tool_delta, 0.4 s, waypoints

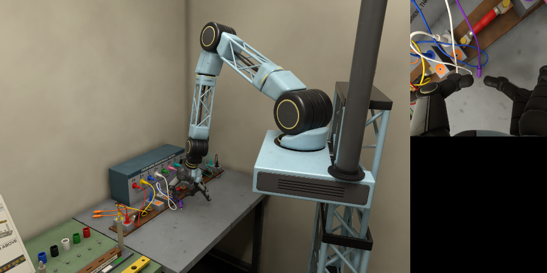R -100 764 1381, -25 95 18, 94 19 28, 19, tips 0 -22 158, 30 125 157, 0 20 160, -30 124 157. Base. Camera 832, 0 32 95, 100 -1 0

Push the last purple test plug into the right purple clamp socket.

R507503520503495491501t500500500i500499500m500500500r500500500 B500500500
